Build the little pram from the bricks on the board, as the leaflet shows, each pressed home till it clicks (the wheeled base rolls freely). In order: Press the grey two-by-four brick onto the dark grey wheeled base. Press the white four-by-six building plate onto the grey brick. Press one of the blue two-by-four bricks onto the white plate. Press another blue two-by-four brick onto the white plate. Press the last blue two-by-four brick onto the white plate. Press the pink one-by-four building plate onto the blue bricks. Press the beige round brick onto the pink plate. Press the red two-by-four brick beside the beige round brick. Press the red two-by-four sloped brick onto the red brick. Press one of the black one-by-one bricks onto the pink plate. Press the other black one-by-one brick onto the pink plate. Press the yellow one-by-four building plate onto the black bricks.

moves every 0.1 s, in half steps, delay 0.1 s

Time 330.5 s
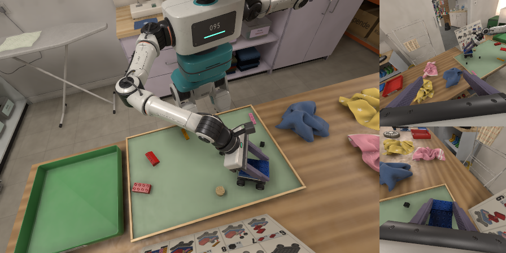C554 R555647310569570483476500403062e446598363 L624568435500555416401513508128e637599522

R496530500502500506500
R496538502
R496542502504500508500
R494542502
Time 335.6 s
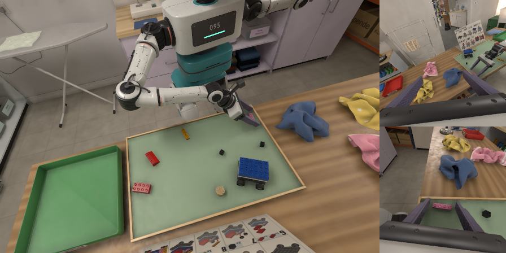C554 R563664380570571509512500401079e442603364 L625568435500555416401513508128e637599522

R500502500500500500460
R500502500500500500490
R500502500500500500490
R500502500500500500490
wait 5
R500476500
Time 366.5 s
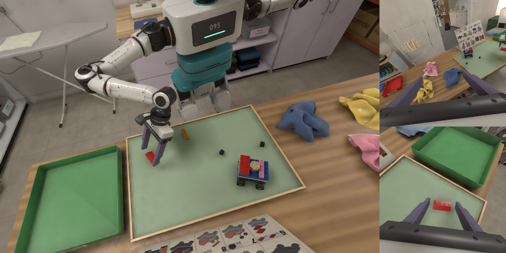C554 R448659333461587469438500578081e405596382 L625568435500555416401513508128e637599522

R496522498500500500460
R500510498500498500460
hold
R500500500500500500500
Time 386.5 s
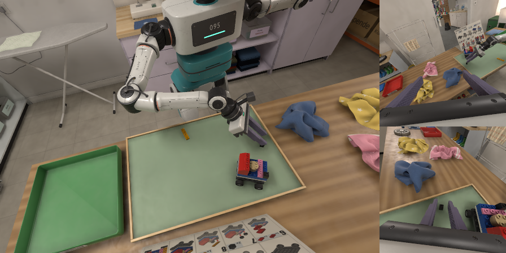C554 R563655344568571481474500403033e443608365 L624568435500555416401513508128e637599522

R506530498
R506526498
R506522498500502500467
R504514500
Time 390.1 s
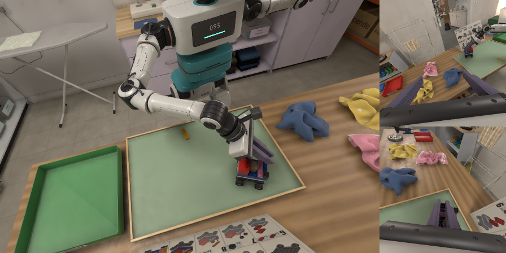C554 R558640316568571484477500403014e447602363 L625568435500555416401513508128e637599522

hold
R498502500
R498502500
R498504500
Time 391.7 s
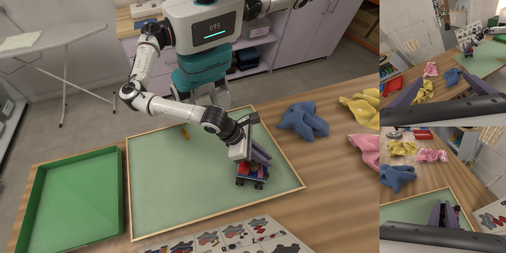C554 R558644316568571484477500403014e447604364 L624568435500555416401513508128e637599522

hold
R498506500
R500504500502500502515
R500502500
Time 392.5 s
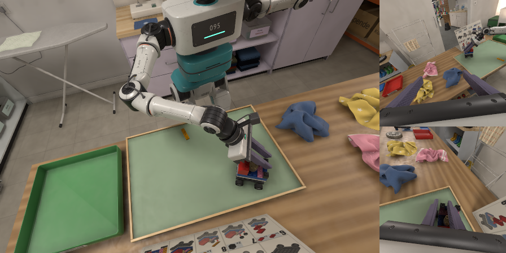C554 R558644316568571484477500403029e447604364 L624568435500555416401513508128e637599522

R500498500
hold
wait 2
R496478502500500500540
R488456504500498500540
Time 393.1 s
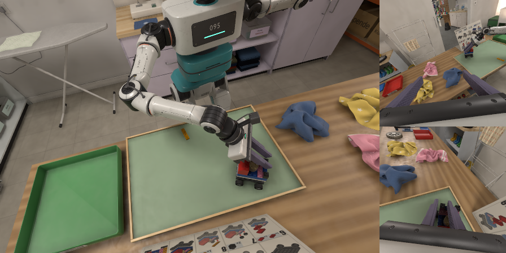C554 R558644316568571484477500403029e447604364 L625568435500555416401513508128e637599522

R467448517500492500540
R445452530500488500540
R425466540500484500520
R416484551500478500500
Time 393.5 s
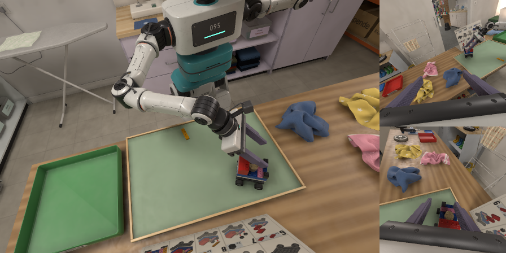C554 R550634319569571487481500402080e440600364 L625568435500555416401513508128e637599522

R410496555500476500500
R410504555502476500500
R410510555502476500500
R410516555502476500500
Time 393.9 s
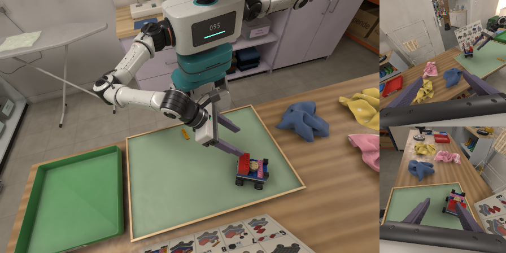C554 R531632331570571498498500400081e422601371 L624568435500555416401513508128e637599522

R410520555502476500500
R410524557500476500500e437492548
R412528557500476502500e441488550
R414532555502476502500e446490552
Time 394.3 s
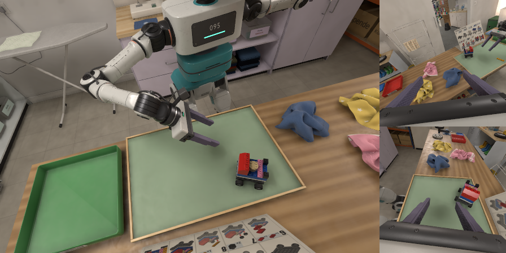C554 R511635343570571510515499401081e406601382 L625568435500555416401513508128e637599522

R414536555502476500500e452490552
R418540555502478500500e456486551
R424548552500478500500
R433554548500480500500
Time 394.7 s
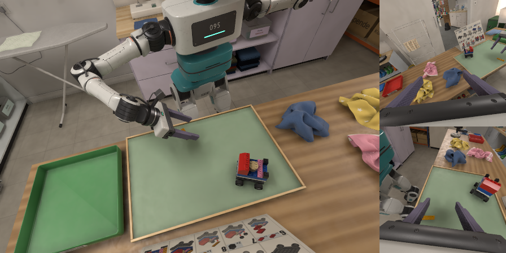C554 R492643355567571522531500405081e394598393 L624568435500555416401513508128e637599522

R457552535502486502500
R481544523502492502500
R494526510
hold
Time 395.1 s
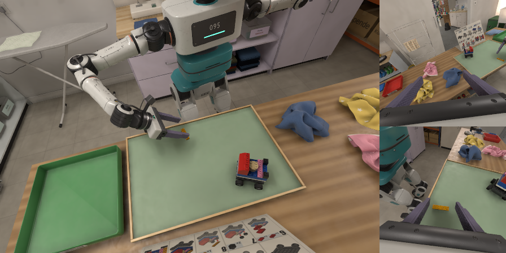C554 R483654363564571529542500409081e390596399 L624568435500555416401513508128e637599522

hold
hold
hold
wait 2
R504514502
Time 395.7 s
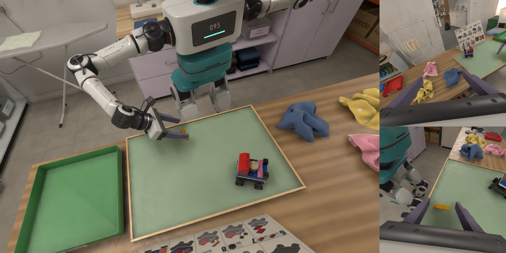C554 R482655363564571530542500409081e390596399 L625568435500555416401513508128e637599522

R508528502
R510530504
R508528504
R508526504
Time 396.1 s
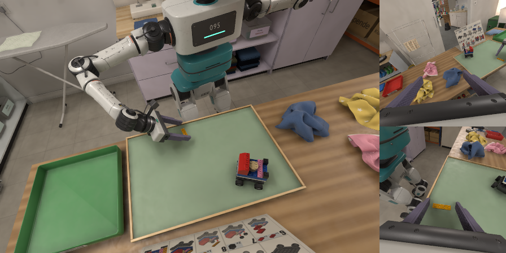C554 R484660364564571530542500409081e391597398 L625568435500555416401513508128e637599522

R506522502498500500460
R502514502500500500460
R502506500500500500460
R502502500500500500460
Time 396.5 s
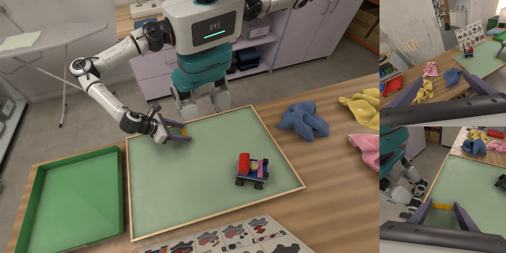C554 R485664364564571530542500409063e392599397 L625568435500555416401513508128e637599522

R500502500500500500490
R500502500500502500490
R500502500500502500490
hold
hold
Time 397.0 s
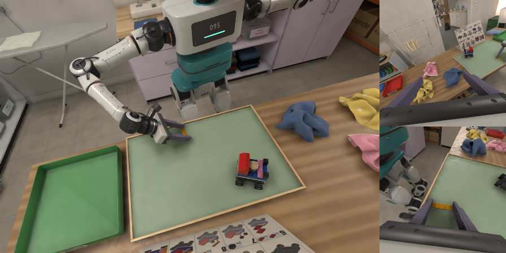C554 R485664364564571529541500409063e392599398 L625568435500555416401513508128e637599522

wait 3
R502476500
R506448496
R520428485500504500500
R539418471500510500500
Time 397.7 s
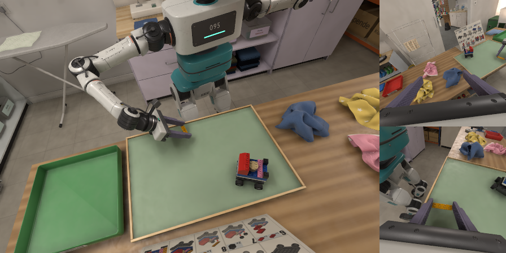C554 R486657363564571529541500409063e391598398 L625568435500555416401513508128e637599522

R557424458500514500500
R568434448500518498500
R576446442500520498500e544510449
R580456438500522500500e550506446
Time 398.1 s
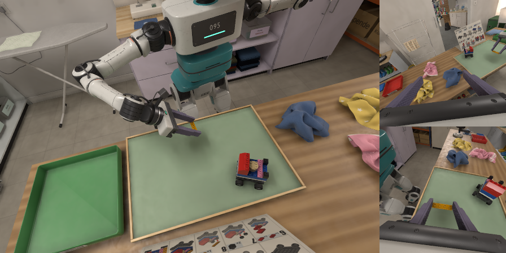C554 R499641354567571521530500405063e397599391 L625568435500555416401513508128e637599522

R582464437498524500500e556504446
R584468435498524498500e559502450
R584472435498524498500
R584478433498524500500
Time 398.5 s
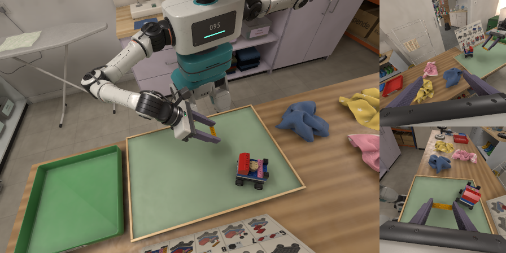C554 R517633340570571510513500401063e410600379 L625568435500555416401513508128e637599522

R586484433500524500500
R586488433500524498500
R586494433498524498500
R584500431498524500500
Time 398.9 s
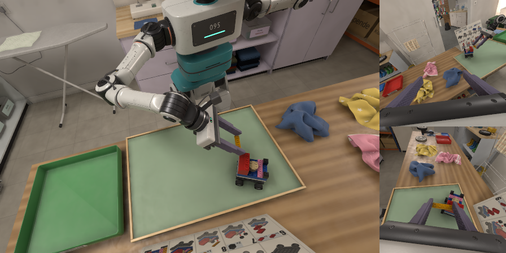C554 R536629325571571498496501400063e426600369 L625568435500555416401513508128e637599522

R582512433498524500500
R574522440498522500500
R553532456498516500500
R529536475498510500500
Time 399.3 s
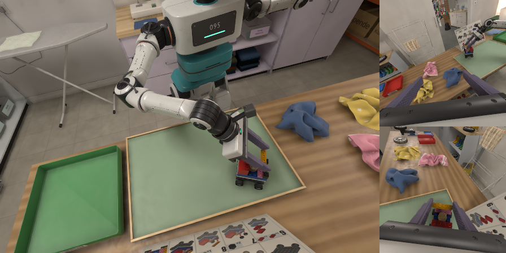C554 R554632312569571486480501402063e445599363 L625568435500555416401513508128e637599522

R510526488
hold
R498502500
hold
hold
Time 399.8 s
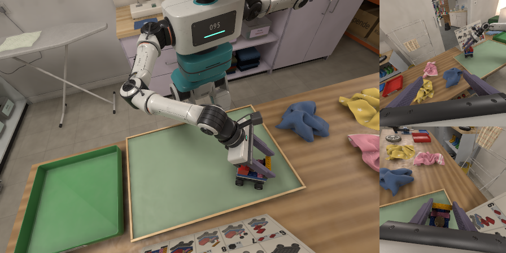C554 R556636310569571484477500403063e449601363 L625568435500555416401513508128e637599522

hold
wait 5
R498506502
R498512502
R500512502
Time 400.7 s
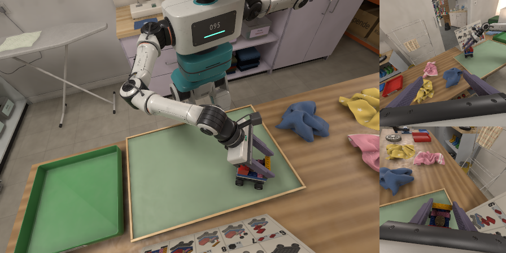C554 R556637310568571484477500403063e449601363 L625568435500555416401513508128e637599522

R500506502
R500504500
R500504500
R500504500
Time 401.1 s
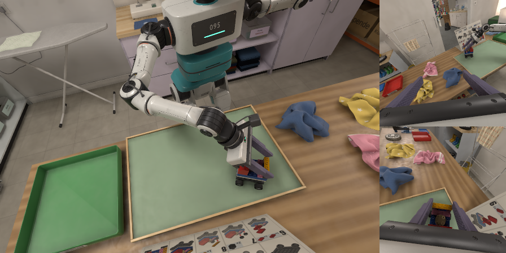C554 R556639310568571484477500403063e448602363 L625568435500555416401513508128e637599522

R500502500
hold
hold
hold
R500506500
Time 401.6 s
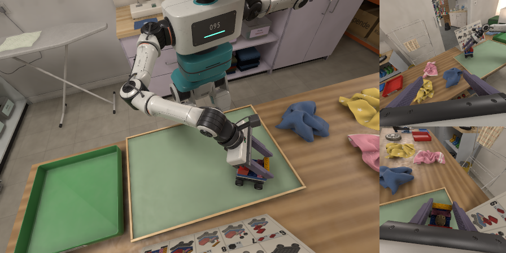C554 R556639310569571484477500403063e448602363 L625568435500555416401513508128e637599522

R500510500
R500512500500500502500
R498514500
R498514500
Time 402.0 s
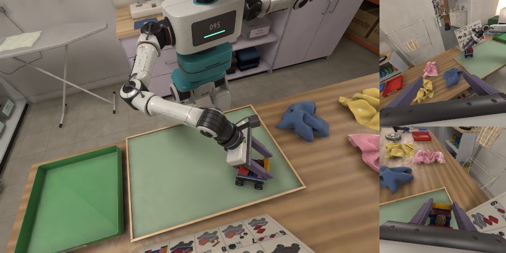C554 R556640310569571484477500403063e448602363 L624568435500555416401513508128e637599522

R498514500
R498514500502500504500
hold
hold
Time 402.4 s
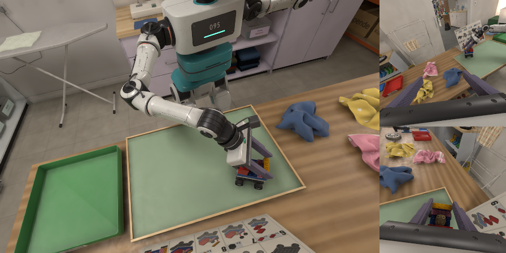C554 R556640310568571484477500403063e448602363 L624568435500555416401513508128e637599522

hold
hold
R500508500500500502500
R500504500500500500515
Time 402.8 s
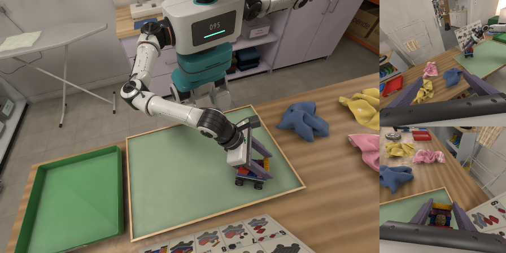C554 R556640310568571484477500403063e449602363 L624568435500555416401513508128e637599522

R500502500
R500500500
R500498500
hold
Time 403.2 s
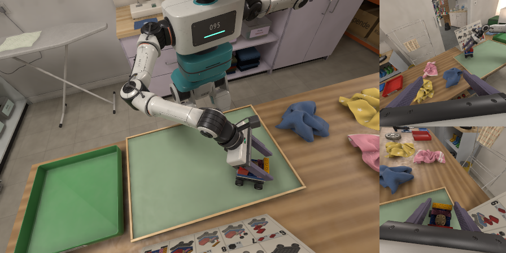C554 R556640310568571484477500403078e448602363 L625568435500555416401513508128e637599522

R500498500
hold
hold
R500480500500500500522
R498458500
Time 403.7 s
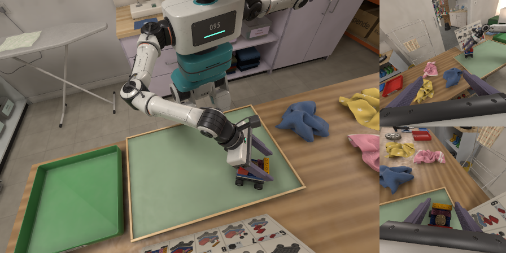C554 R556640310568571484477500403078e448602363 L625568435500555416401513508128e637599522

R488438502
R474430507
R458434511
R448446512
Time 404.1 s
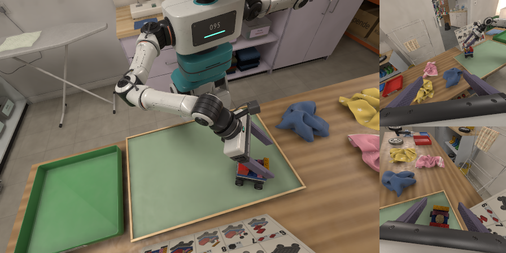C554 R552626311568571484477500403100e446597363 L625568435500555416401513508128e637599522

R452464509
R464478509e466488507
R482492507e480488505
R494498502e492494502
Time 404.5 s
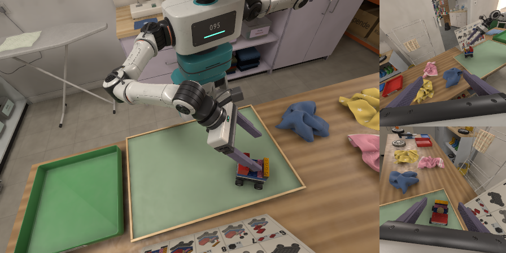C554 R542619313568571484477500403100e438593365 L624568435500555416401513508128e637599522

Re502504500
hold
hold
hold
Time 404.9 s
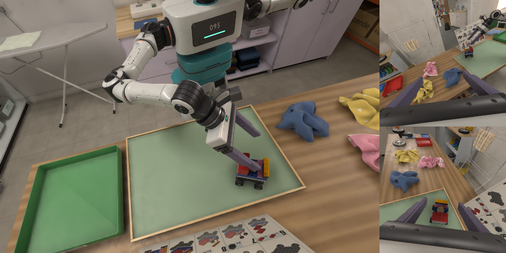C554 R542619313568571484477500403100e437593365 L625568435500555416401513508128e637599522

hold
hold
hold
hold
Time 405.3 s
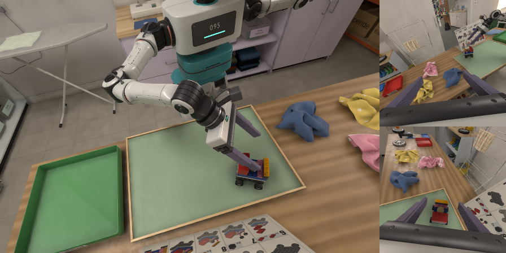C554 R542619313568571484477500403100e437593365 L625568435500555416401513508128e637599522

hold
hold
hold
hold
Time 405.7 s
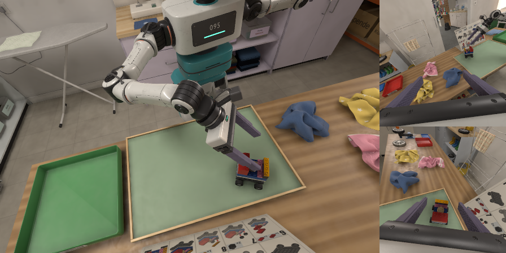C554 R542619313568571484477500403100e437593365 L625568435500555416401513508128e637599522

done
